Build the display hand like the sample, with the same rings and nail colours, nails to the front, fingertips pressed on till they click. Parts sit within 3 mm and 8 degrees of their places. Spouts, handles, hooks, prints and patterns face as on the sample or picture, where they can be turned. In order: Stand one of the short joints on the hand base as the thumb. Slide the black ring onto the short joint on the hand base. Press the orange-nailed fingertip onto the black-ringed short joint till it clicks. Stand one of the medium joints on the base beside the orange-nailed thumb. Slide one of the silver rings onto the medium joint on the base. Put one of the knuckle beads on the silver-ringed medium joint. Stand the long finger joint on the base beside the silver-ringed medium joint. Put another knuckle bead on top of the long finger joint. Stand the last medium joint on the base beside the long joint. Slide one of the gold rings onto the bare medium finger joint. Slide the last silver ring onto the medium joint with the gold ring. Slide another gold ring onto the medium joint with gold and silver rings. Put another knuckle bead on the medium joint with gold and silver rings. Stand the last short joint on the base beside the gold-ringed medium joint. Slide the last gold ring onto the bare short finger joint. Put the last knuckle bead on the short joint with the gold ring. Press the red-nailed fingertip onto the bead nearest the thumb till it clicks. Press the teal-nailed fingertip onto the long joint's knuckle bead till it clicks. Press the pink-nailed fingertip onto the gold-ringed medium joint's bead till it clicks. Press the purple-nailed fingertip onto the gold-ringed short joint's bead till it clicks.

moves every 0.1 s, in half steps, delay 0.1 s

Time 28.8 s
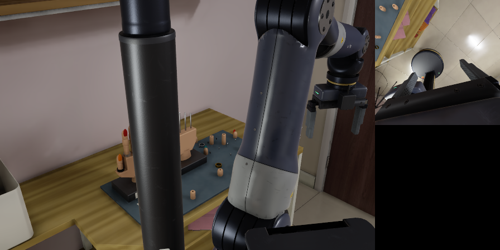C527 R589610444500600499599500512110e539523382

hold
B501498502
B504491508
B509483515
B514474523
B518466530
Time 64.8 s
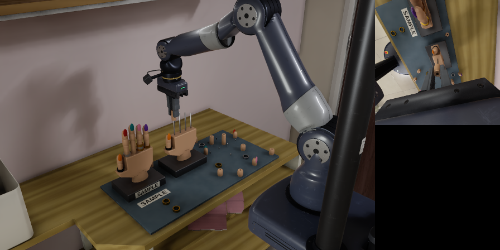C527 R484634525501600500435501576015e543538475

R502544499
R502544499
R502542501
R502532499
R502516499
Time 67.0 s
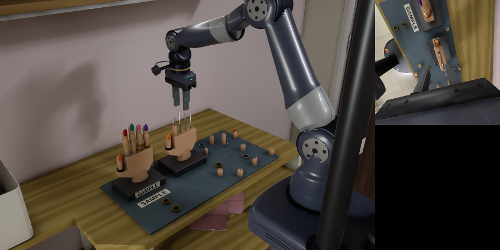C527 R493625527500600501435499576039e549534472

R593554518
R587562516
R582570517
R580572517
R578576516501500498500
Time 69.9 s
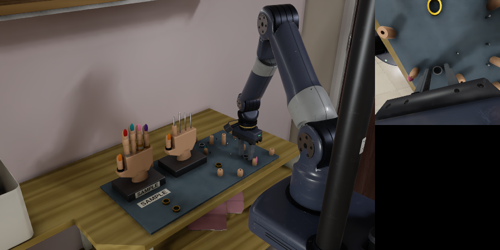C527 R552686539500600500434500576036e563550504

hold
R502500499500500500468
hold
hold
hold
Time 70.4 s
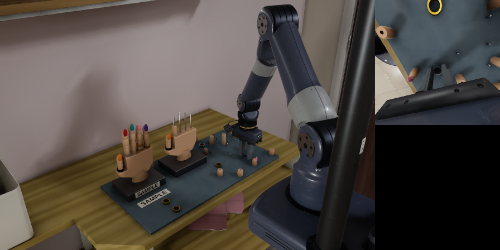C527 R552686539500600500434500576023e563551504

R500496500
R500480500
R496460499
R483436494499500502500
R466418489497500503500
R448414486495500505500
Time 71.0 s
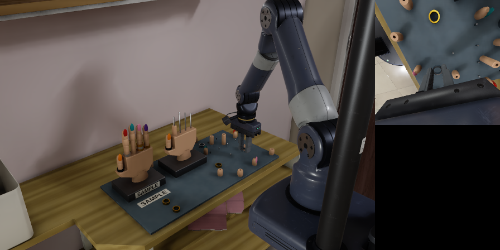C527 R549675538500600500435500576022e564545499

R436416485
R427422485497500505500
R423424484497500505500
R422426484495500505500
R420428481495500505500
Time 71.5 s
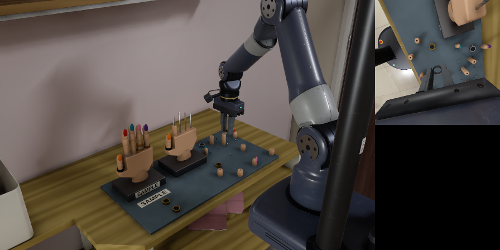C527 R530653535496600497435500576022e562536484

R418428481497500505500
R418430483497500505500
R418434483
R418438483497500503500
R414442482497500505500
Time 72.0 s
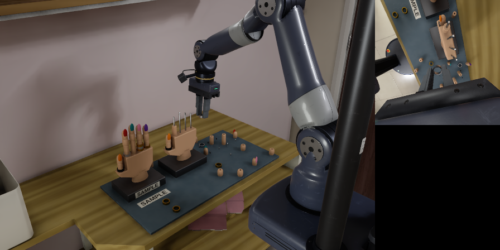C527 R507635530493600494435500576022e557533476

R412450481497500505500
R418474481497498505500
R430498484
R459520491497500503500
R484528498
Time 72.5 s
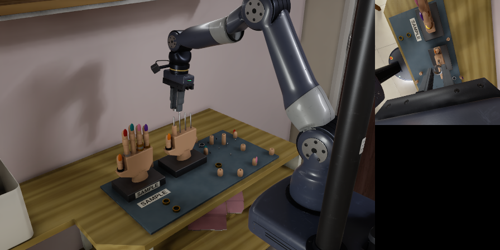C527 R485627525490599491434500575022e549536475

R498518499
R501504498
hold
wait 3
R504500499
hold
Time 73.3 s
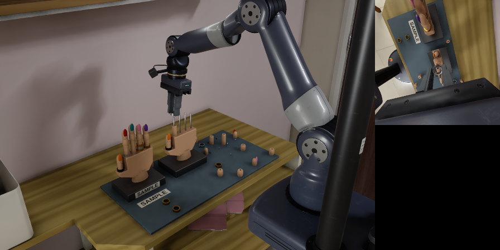C527 R484631525489599490434500575022e546538477

R504498501
hold
hold
hold
R502518499491500510500
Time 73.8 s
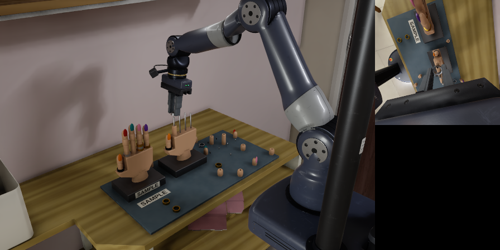C527 R485631525489599490434500575022e547537477

R502538499482500520500
R503544503482500522500
R504536501485500517500
R502524501491500510500
R502512499499500502500
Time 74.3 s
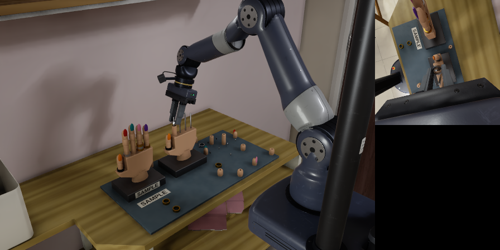C527 R485640525475594477434501575022e547541483

R501506496511500488500
R498504493518500478500
R497502495518500480500
R501502498515500483500
R502504501517500482500
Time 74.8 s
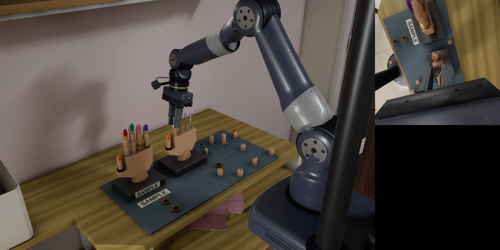C527 R484642525485598487434500575022e544541481

R502510501520500478500
R502528501515500483500
R504544501508500492500
R504536501503500497500
R502520499
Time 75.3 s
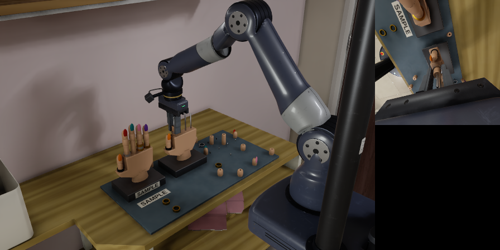C527 R484650525501600500434500575022e539543479

hold
R502500499
hold
hold
R502498499500500500510
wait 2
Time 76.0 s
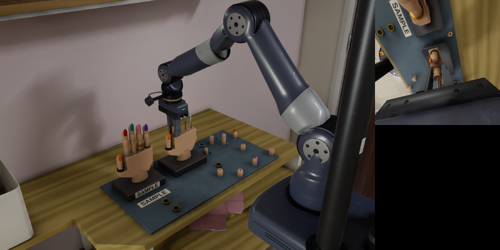C527 R484651525501600500434500575024e538544479

hold
R502488501
R502468501
R502442501
R502418499
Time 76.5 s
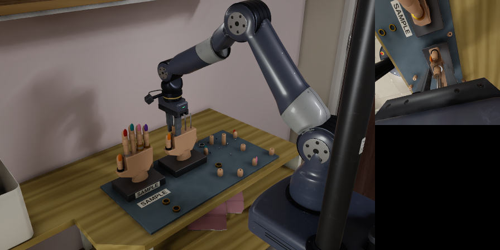C527 R484648525501600500434500575032e539543479

R509404496
R518400492
R536430487500500500504
R564488477
R575540474
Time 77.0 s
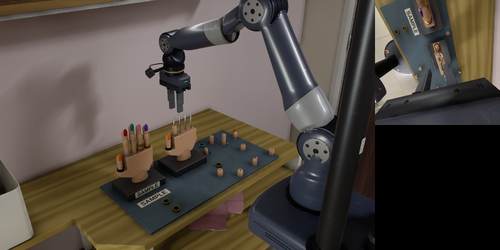C527 R488626524501600501434500575036e548535472

R572568475
R563582479
R557586480
R554586481
R557588480
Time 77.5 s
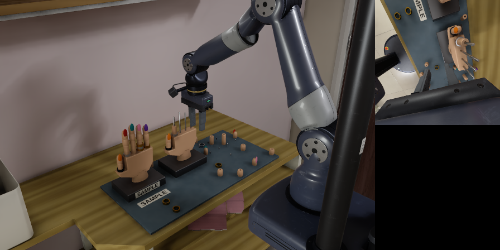C527 R505641518501600500434500575036e553532470

R554588481
R552588482
R547582485
R538572487
R528558489
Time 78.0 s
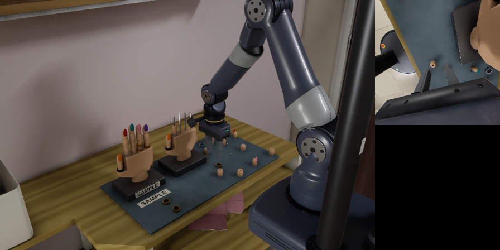C527 R521668512501600500434500575036e550537479

R518542492
R509524496
R504510499
hold
hold
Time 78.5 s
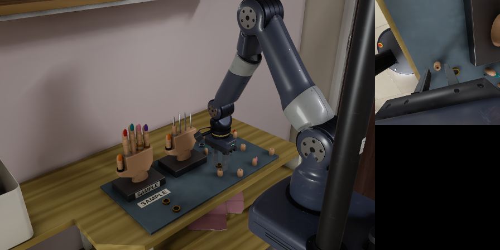C527 R525678511501600500434500575036e547542484

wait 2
R502516501
R502530501499500502493
R502532501
R502524499
R502514499
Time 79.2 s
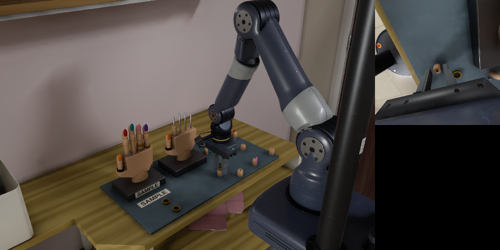C527 R525683511500600500434500575029e545545487

hold
hold
R500498500500500500470
hold
hold
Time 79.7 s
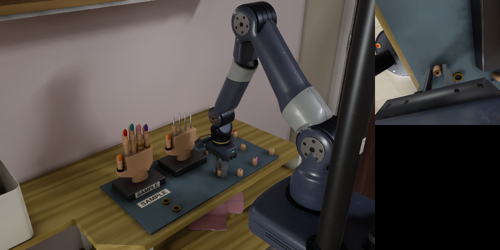C527 R525685511500600500434500575022e544546489

hold
R502498499
R502482499
R500462500
R493440502
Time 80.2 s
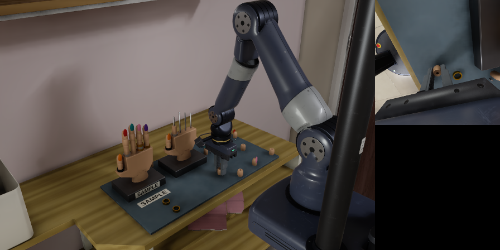C527 R525682511500600500434500575019e544545488

R487422503
R475410508
R464408513
R455412515
R450416518
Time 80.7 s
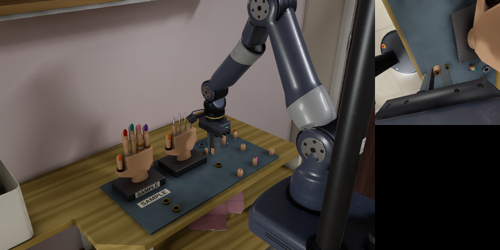C527 R518660513500600500434500575019e552535476

R447418519
R443420520
R441422520
R441426522
R438428523
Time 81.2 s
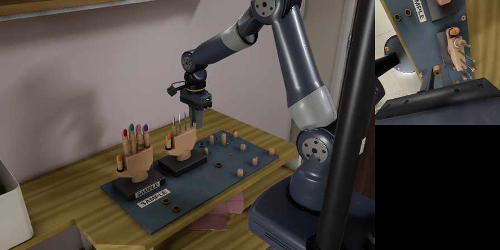C527 R502638519500600500434500575019e553532470

R436432523
R441444520
R450462518
R465490514
R482512506
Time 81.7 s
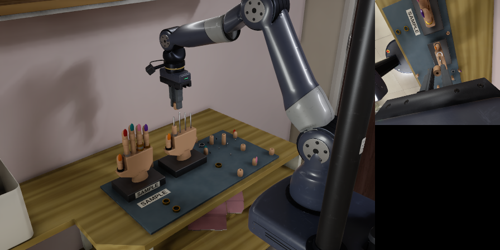C527 R486624525500600500434500575019e547535472

R493512502
hold
hold
hold
R502518499
R502536499
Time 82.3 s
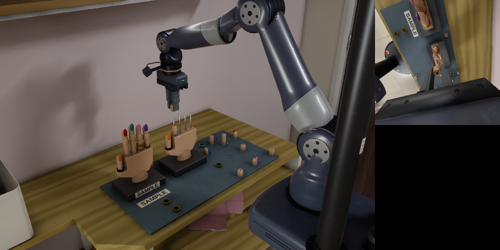C527 R484626525500600500434500575019e545537473

R502534501
R504526501
R504534499
R502542499
R502534499
